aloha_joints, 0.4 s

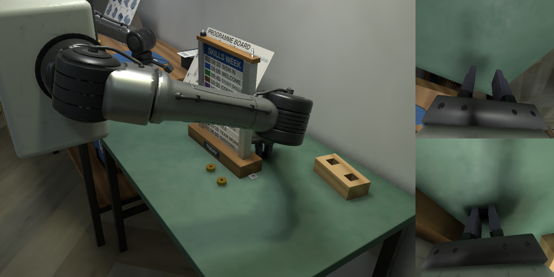R joints 74 21 -99 77 78 -72 -8, 570 -88 733, 0 0 -100, 92 -39 0, 17. L joints 81 71 -98 133 76 -80 -4, 356 308 848, 0 0 -100, -92 -38 0, 34. Torso joints 256. Camera -94 -813 1337, 46 73 -50, 85 -53 1
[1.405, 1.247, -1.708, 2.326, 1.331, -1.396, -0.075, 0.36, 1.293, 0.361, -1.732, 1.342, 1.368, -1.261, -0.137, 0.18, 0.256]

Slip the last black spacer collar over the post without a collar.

[1.401, 1.246, -1.711, 2.323, 1.326, -1.391, -0.075, 0.36, 1.301, 0.357, -1.751, 1.335, 1.380, -1.246, -0.137, 0.00, 0.290]
